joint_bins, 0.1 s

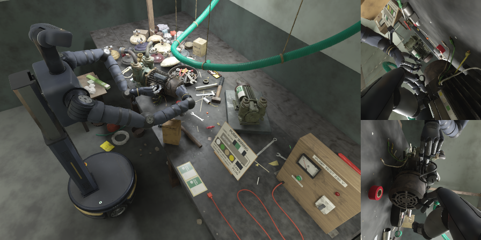R joints 56 18 -41 37 122 -62 -153, 738 -103 893, 74 49 -46, -43 87 24, 26, tips 15 26 125, 24 67 125, 6 67 125, -10 40 66, -22 39 59. L joints 73 22 -124 97 -39 -74 35, 609 50 891, 95 30 5, -30 95 3, 12, tips 16 -34 123, 25 -59 124, 5 -62 126, -10 -43 56, -22 -41 51. Torso joints 690. Base. Camera 33 -1117 1932, 37 57 -73, 83 -55 0

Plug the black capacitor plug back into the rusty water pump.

128 128 128 128 128 128 128 70 128 128 128 128 128 128 128 128 128 128 128 128 128 128 128 128 128 128 128 128 128 128 0 128 128 128 128 128 128 128 128 128 128 128 128 128 128 128 128 128 128 128
